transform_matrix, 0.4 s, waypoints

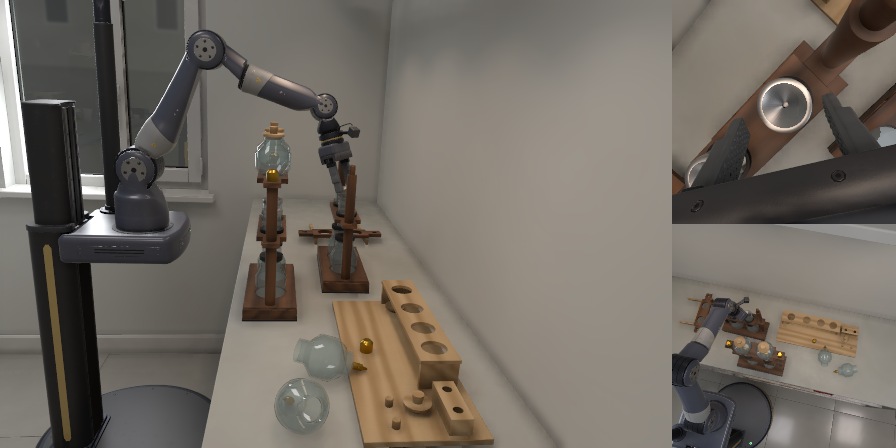R 624 -48 1100, 29 -18 -94, -51 -86 0, 67. Base. Camera 437 -1446 1399, 12 95 -28, 99 -10 5
matrix: 0.807 -0.513 0.291 0.624 -0.481 -0.858 -0.179 -0.048 0.342 0.004 -0.940 1.100; gripper: 0.067
base: 0.000 0.000 0.000

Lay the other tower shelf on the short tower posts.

matrix: 0.854 -0.413 0.317 0.601 -0.388 -0.911 -0.144 0.006 0.348 0.000 -0.937 1.112; gripper: 0.087
